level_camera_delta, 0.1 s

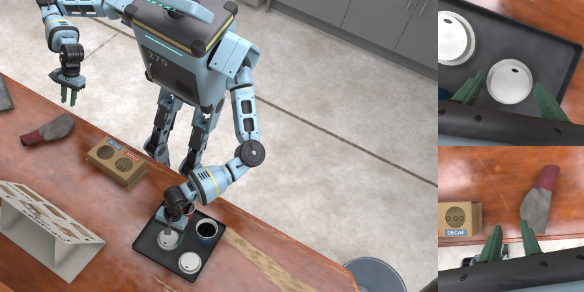R -469 1470 1257, -15 92 -35, -91 0 40, 30. L -42 1636 769, -10 97 -23, -92 -1 39, 80. Base. Camera 1676, 7 80 59, 100 -9 0

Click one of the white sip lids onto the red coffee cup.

R500500500 L500506501 B500500500
